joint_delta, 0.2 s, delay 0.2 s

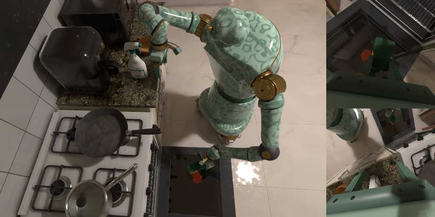R joints 140 27 -76 97 -115 135 75, 514 -92 1003, 6 7 -100, 74 67 10, 87. L joints 46 46 -75 86 13 -41 83, 526 281 377, 53 -6 -84, -12 -99 -1, 41. Torso joints 84. Camera 758 436 1715, -17 -43 -89, -85 52 -8

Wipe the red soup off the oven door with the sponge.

R553508511533527502533500 L438507616550499476438497 T457
